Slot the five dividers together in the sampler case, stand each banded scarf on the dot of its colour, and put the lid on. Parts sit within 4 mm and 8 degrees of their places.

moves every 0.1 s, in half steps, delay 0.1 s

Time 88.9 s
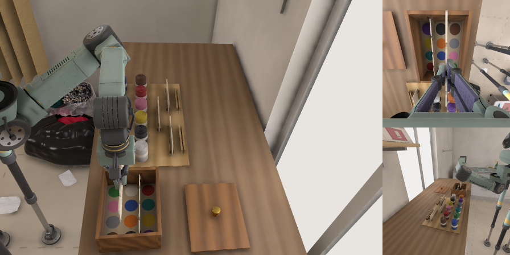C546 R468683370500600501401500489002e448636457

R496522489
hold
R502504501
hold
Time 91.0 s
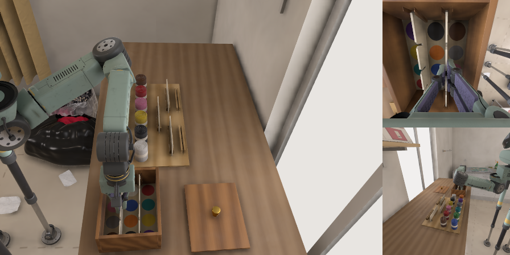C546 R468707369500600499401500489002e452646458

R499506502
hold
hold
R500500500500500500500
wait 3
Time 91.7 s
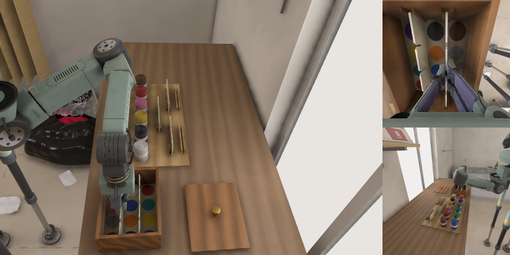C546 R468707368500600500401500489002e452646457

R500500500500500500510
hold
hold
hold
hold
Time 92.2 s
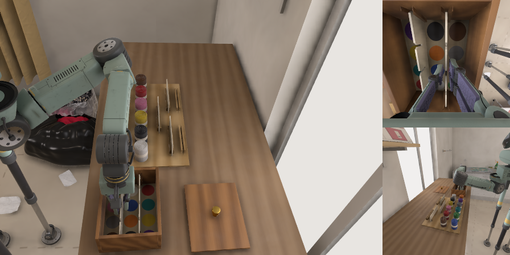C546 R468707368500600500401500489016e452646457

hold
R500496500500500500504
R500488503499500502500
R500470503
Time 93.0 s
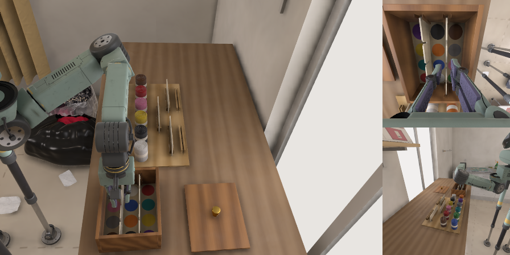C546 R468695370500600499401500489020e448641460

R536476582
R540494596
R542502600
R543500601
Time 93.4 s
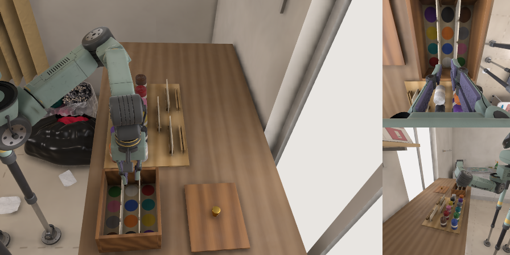C546 R476690388499600499401499489020e439645471

R545500602
R542500600
R543502601e452494530
R543502601e451482524
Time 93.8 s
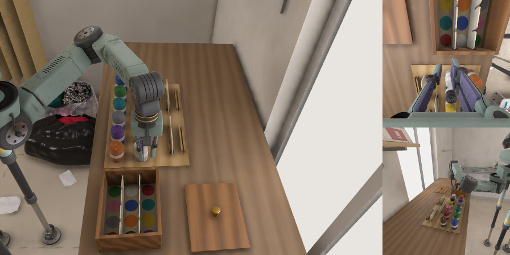C546 R485690409499600499401499489020e429648480

R543500601
R545500600
R543500598501500498500
R536506585
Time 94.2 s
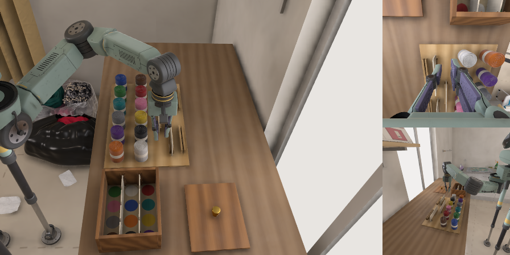C546 R494690430499600499401499489020e423649483

R527518564
R521528543
R509528520
R502520507
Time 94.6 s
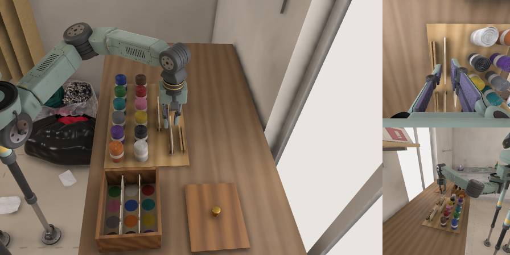C546 R500694443500600499401499489020e422652485

R500510500
hold
hold
R500512500
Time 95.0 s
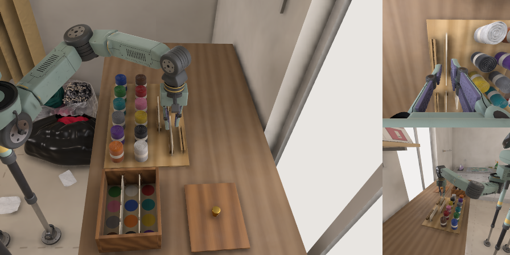C546 R500696443500600499401500489020e422653485

R498526499501500498500
R498538499
R500540497
R500532500
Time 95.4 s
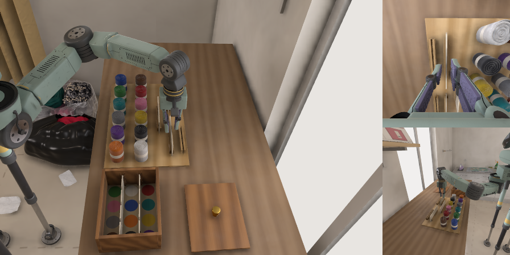C546 R499702443500600500401500489020e421656486

R500520500500500500480
R500508500
R500504500
hold
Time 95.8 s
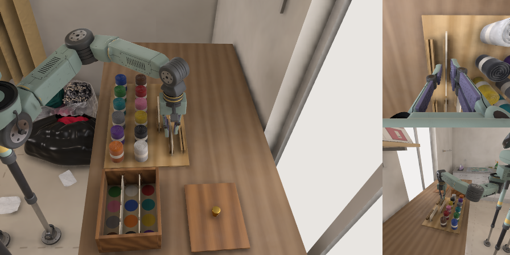C546 R500706443500600500401500489012e421657487

hold
hold
hold
hold
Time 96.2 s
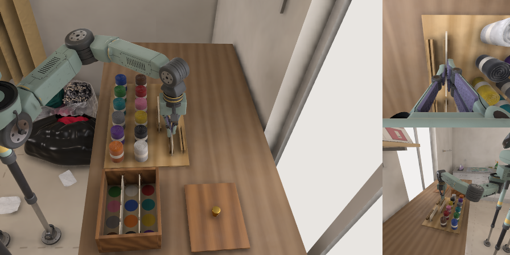C546 R499706443500600500401500489002e421657487

R500488500
R500470500
R500442500
R500418497
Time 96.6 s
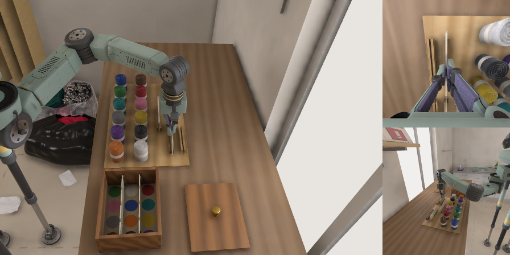C546 R499702443500600500401500489002e421654486

R496408486
R492412472
R485430456502490501500
R479454444502478501500
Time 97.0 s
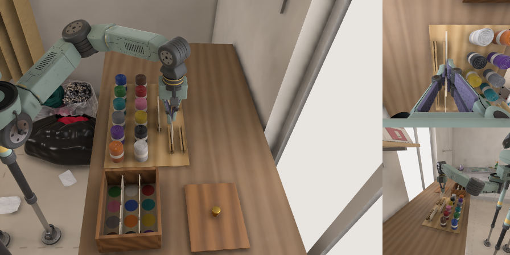C546 R498683439501600500401501488002e423645482

R480478439500468500500
R482492443497462500500
R482498446497460500500
R481500445499462502500
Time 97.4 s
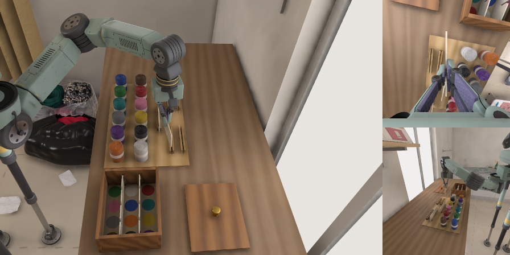C546 R494679427500600500406500465002e424639479

R481500445500462500500
R482500446500460500500
R479500447500460500500e511486486
R481500445499462502500e523504488
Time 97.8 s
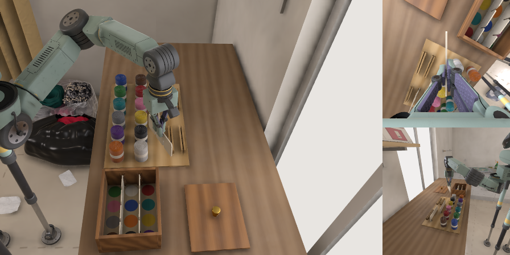C546 R490679416500600501420501440002e426634476

R481500445497462500500e521502487
R482500446500460500500e517490483
R481498445500460500500e524498484
R481500445500460500500e528502482
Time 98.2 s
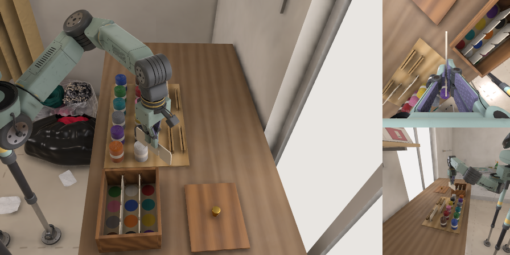C546 R486679404500600501440501420002e431634472

R482502446500462500500e524498481
R482500446500462500500e528504479
R481498445497460500500e526500478
R482500446497460500500e528500476
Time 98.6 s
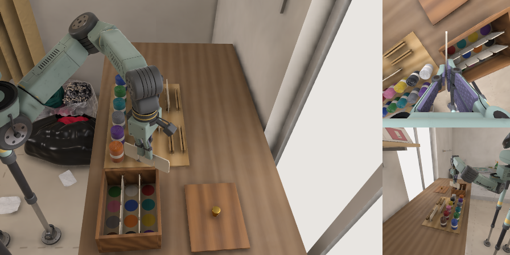C546 R482679392500600501465501406002e436634468

R481500445500460500500e530500473
R481500445500462500500e528496469
R481500445500462500500e532502467
R480502442500462500500e534502466
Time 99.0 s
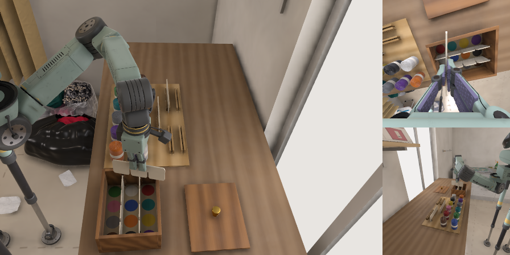C546 R478679381500600500493500400002e443633461

R482512443500472500500e532506467
R484522450499484502500e537524471
R489526470497492500500e530532483
R495524488e515522494
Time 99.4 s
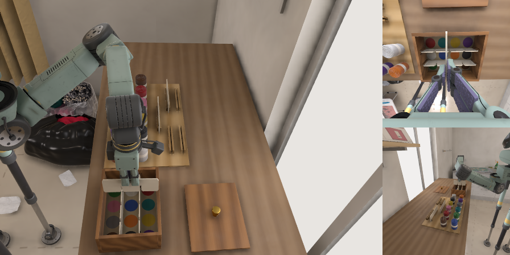C546 R474682370499600500510500401002e450637455

R498514499e504508498
hold
hold
hold
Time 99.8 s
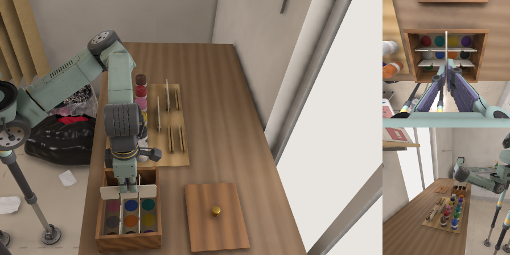C546 R474684369500600500511500401002e450638455

R500504500
R501512498503500500500
R501522498
R500530500
R500532500
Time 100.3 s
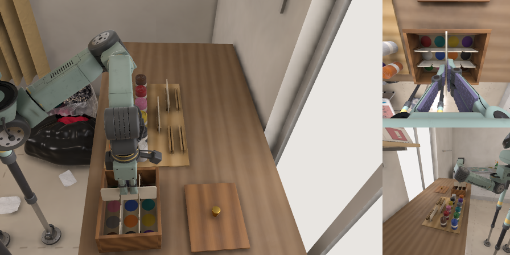C546 R474688369500600501511501401002e451639455

R500534500
R500534500
R500534500
R500536500
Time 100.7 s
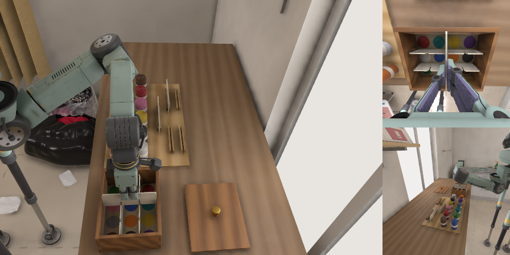C546 R474694369500600501511501401002e452642456

R500538500
R500536500
R500534500498500499500
R500532500
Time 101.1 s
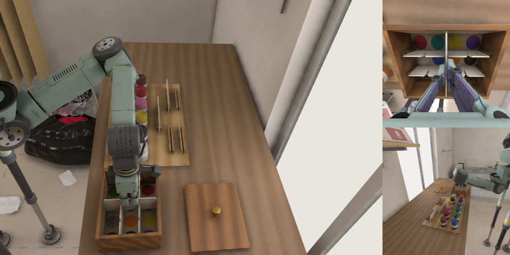C546 R474701369500600501511501401002e452645456

R500524500
R500516500
R502510501
R502508501
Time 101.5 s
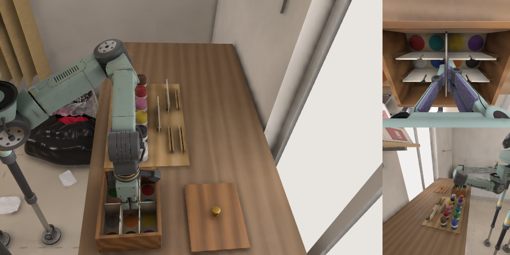C546 R474705369500600500511500401002e453646457

hold
hold
R500502500
hold
hold
hold
R500500500
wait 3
R500500500500500500510
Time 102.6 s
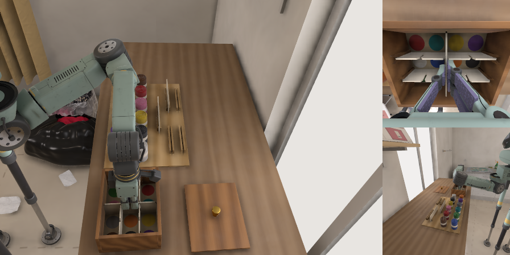C546 R474705369500600500511500401002e453646457

hold
hold
hold
R500498500500500500504
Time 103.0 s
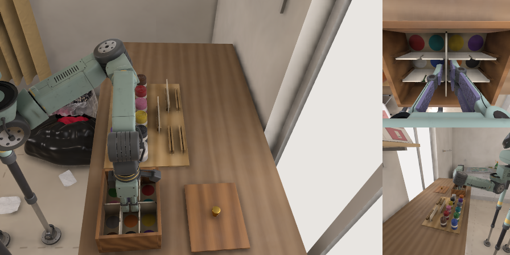C546 R474705369500600500511500401016e453646457

R500490500
R502476501
R501448506
R503428515500502500500
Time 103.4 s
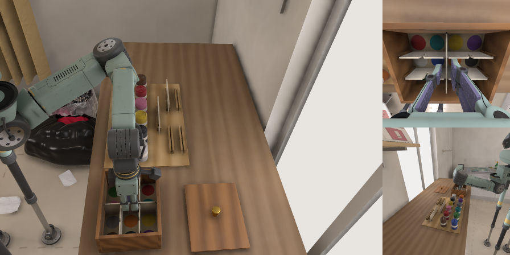C546 R474700369500600500511500401020e452644457

R505436544500510500500
R509460567500520500500
R510484581502530501500
R510496581502536501500
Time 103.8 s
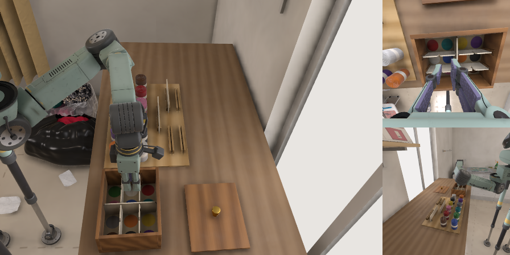C546 R476690382500600500498500400020e444643465

R509502580500538500500
R509502580500540500500e453522550
R510500579502540501500e450504542
R510500579502540501500e442490538
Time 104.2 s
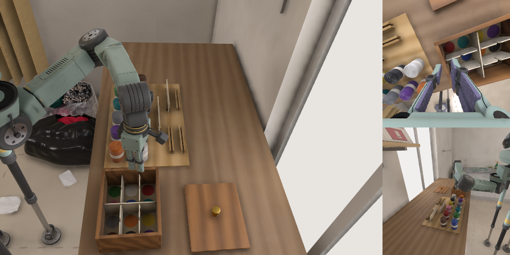C546 R478690399500600500469500405020e435648476

R510500576500540500500e442490535
R511500577501540498500e449502533
R510500579501540498500e447498529
R510500579500540500500e450502526
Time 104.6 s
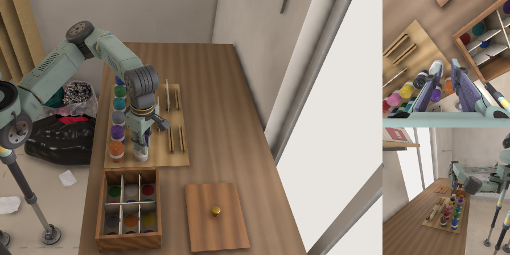C546 R480690415500600500444500417020e423647483

R509500580500540500500e451498522
R509500580500540500500e453496519
R510500579503540500500e459502518
R511500577503540500500e466510516
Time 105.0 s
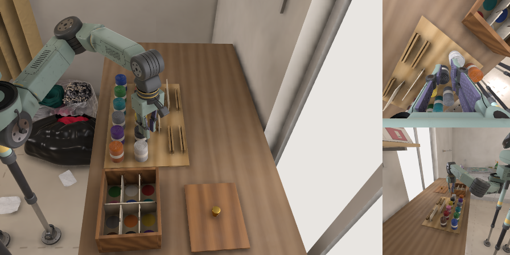C546 R481690430500600499425500434020e415647487

R510502579500540500500e461496512
R509500580500542500500e463494511
R509498577500540500500e471504510
R510500579500540500500e474500507
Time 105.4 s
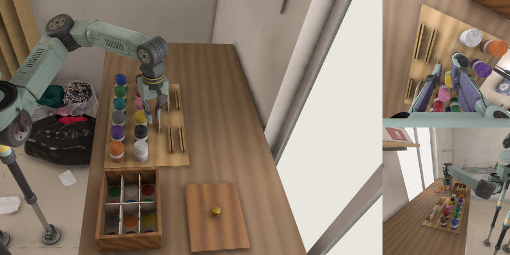C546 R484690448500600499408500462020e406648490

R511502584503540500500e473492504
R510502581503536500500e478498505
R509514570501526498500
R507526558500516500500
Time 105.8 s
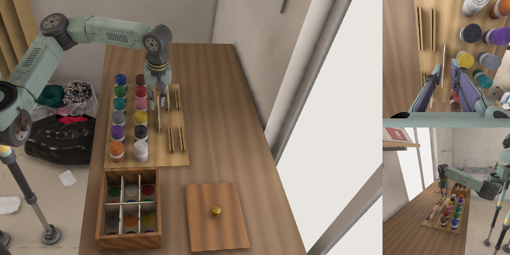C546 R486691465500600500401500486020e402649491

R503528531
R501524511
hold
R500504500
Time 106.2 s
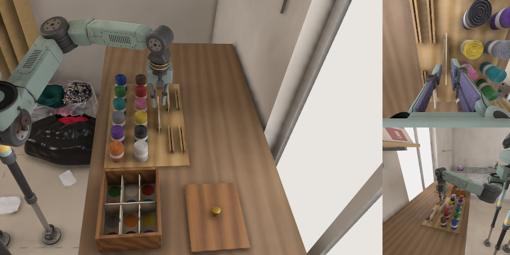C546 R487696469500600500401500489020e401652492

R500500500
hold
R501504498
R501516498500502500500
R500528500
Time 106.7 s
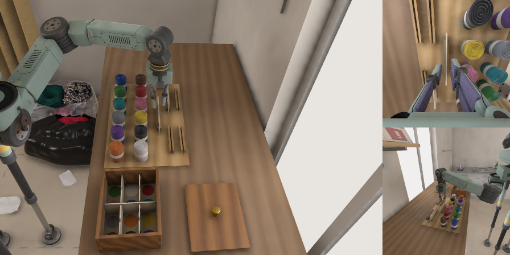C546 R487697469500600500401500489020e401652492

R500538500
R500538500
R500530500
R500518500501500498480
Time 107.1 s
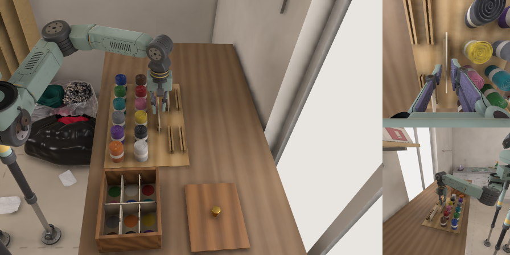C546 R487705469500600500401500489020e401656493

R500510500
hold
hold
hold
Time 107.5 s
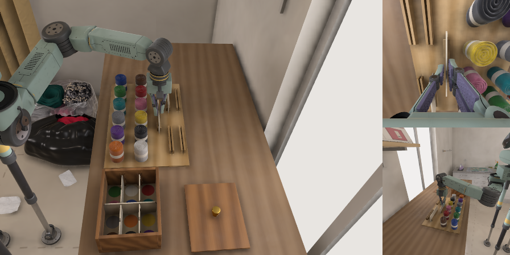C546 R487706469500600500401500489003e400656493

hold
hold
hold
R500486500
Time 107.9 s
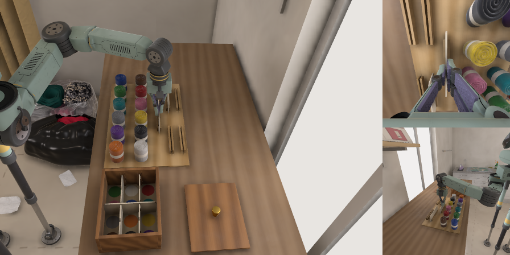C546 R487706469500600500401500489002e400656493

R500468500
R500438500
R500416497
R498406483
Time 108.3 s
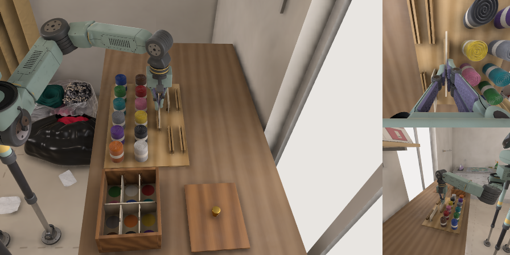C546 R487694468501600500401501489002e401651492

R497414469499498502500
R495436444499490502500
R493458421500482500500
R492480410500472500500
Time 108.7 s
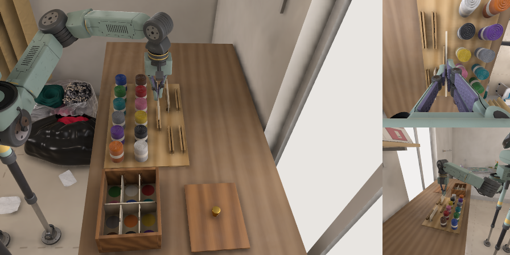C546 R486680457500600500402500483002e404642488

R490494411500464500500
R492500413499460502500
R492500413497458500500
R492500413497458500500e524476481
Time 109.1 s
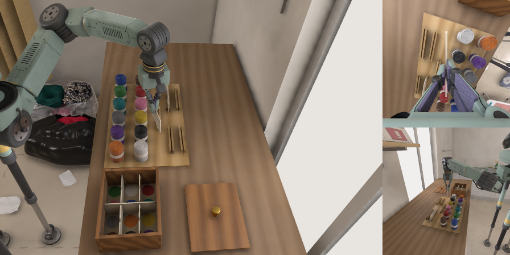C546 R484679439500600501410500457002e408635484

R491500414498460499500e536494485
R492500413500460500500e544502485
R492500413500458500500e551506482
R491500414499460502500e550502477
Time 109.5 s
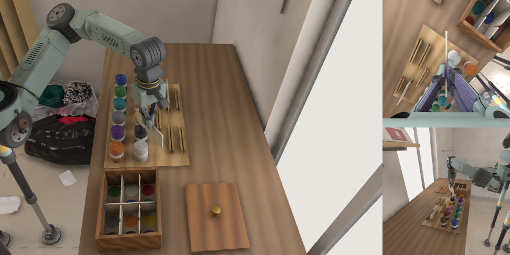C546 R482679421500600501427501432002e417634481

R492500413497460500500e554506475
R492500413498458499500e556504471
R492500413500458500500e558504468
R491500414500460500500e556500461
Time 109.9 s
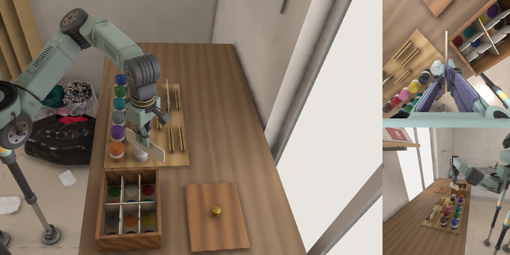C546 R480679402500600501450501414002e428634474

R492500413497460500500e559504458
R492500416498460499500e555502455
R492500416500458500500e558502449
R492500416500458500500e549490444
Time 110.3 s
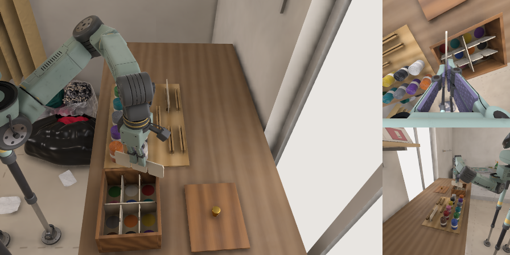C546 R478679384500600501477501403002e440634464

R492500413497460500500e549494442
R492500410498462499500e550498437
R492502410498464499500e555508431
R491510420500474500500e550518437
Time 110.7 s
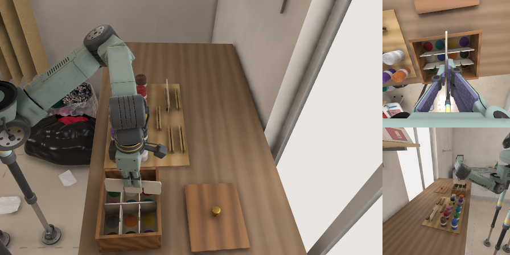C546 R476679365500600501505500400002e451634451

R494522435500486500500e539518449
R497526463
R499522486
R498514499
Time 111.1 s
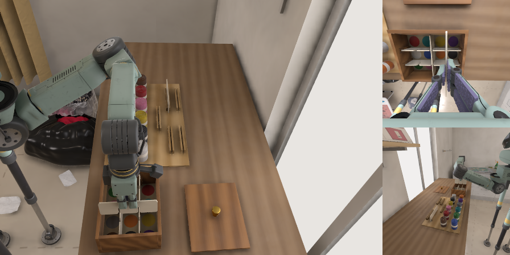C546 R475684356500600501511501401002e457636443

hold
hold
hold
R502504501499500502500
R502512501
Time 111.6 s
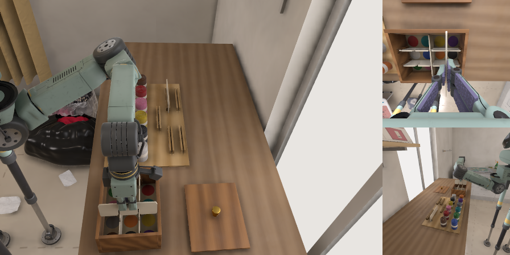C546 R475685356500600500511500401002e457637444

R500524500
R500530500498498499500
R500534500
R500534500
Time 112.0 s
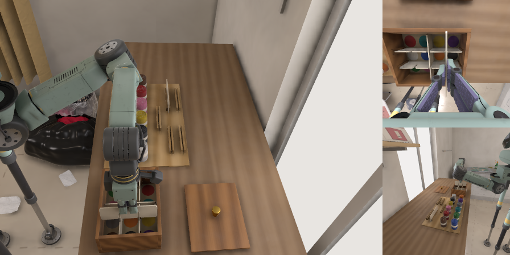C546 R475690356500600499512499401002e457640445

R500534500
R500536500
R500536500
R500538500
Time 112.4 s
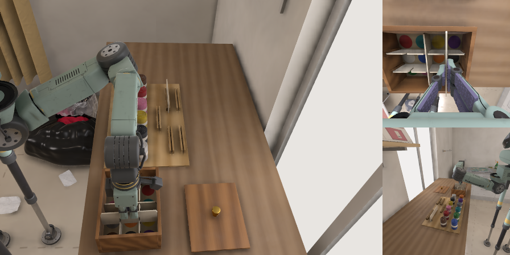C546 R475697356500600499512499401002e458642445

R500536500
R500534500
R500530500
R500524500
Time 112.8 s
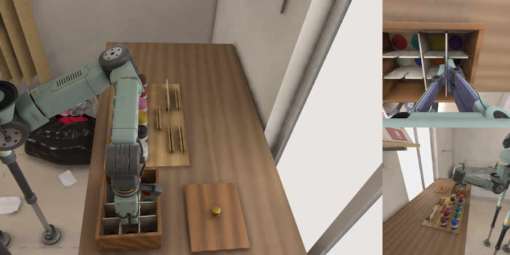C546 R475704356500600499512499401002e459645446

R500516500
R500510500
hold
hold
R500500500
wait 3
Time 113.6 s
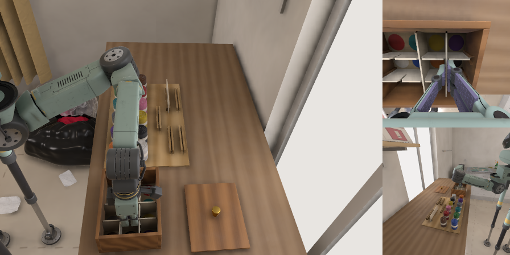C546 R475705356500600499512499401002e459646446

R500500500500500500510
hold
hold
hold
